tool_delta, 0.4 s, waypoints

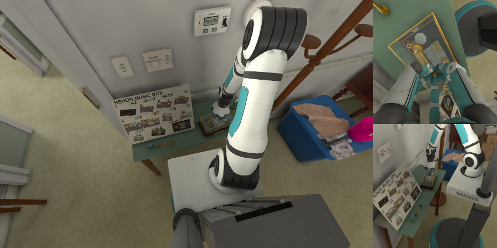R 205 805 480, 0 100 0, -89 0 -45, 11, tips 0 -14 146, 13 -4 146, 8 11 146, -8 10 146, -13 -5 146. Camera 915, 0 88 47, 100 0 0

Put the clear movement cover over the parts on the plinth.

R500500508500500500489t500514492i481505488m489485488r511483488l519506488
